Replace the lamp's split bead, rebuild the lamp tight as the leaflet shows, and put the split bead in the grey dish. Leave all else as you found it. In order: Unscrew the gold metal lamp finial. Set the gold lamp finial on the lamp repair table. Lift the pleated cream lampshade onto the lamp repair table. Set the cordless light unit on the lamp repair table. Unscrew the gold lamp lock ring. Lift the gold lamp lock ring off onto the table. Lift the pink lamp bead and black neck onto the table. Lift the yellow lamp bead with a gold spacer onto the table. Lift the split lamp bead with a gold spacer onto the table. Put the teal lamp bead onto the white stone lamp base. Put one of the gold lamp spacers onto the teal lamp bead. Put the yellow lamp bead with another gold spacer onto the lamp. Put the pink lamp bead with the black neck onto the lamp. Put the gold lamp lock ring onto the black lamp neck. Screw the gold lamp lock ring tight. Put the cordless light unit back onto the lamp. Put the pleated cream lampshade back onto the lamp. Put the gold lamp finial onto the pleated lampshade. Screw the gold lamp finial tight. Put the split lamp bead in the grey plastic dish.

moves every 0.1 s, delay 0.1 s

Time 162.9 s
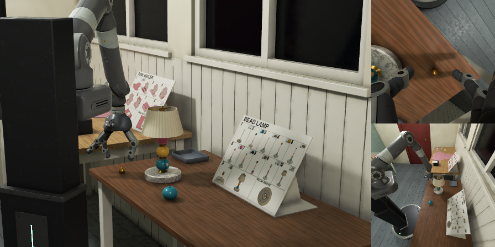C513 R432662807500600501406500534088t500444677i530624658m500555679r470624657e421504763

R505458467499512500500t500477499m500522499
R509457469499512500500t500485500
R513455474499512500500t500492500i500502498e497462469
R518454480499512500500t500496500e496465468
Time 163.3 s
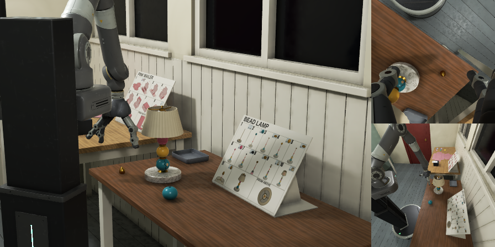C513 R434643791500600501414500551146t500415676i530622659m500585678r470624657e421485750

R522454487499511501500t500497500e498470469
R527454493498511501500t500498500e500475471
R531456500498510500500
R534459508499508500500
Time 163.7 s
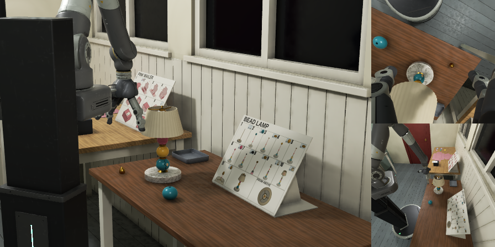C513 R443622785500600501424499565152t500411676i530623659m500586678r470624657e420470736

R537462515
R539466520499501500500
R540473525
R539479528
